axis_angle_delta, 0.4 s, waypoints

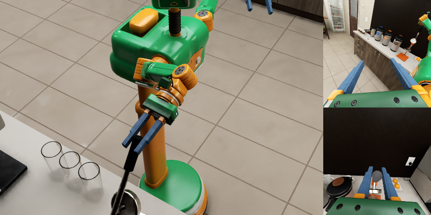R 305 -586 556, -6 -97 -24, -100 6 1, 26. L 267 274 425, 59 -74 -32, -66 -67 34, 80. Camera 732 -1047 1361, -40 55 -73, 84 55 -4

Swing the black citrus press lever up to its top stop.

right position: -0.1 -0.2 0.0; rotation: -0.22 -0.18 -0.96 0.3; gripper: 4.9
left position: -0.1 -0.1 0.1; rotation: 0.75 -0.65 -0.06 0.2
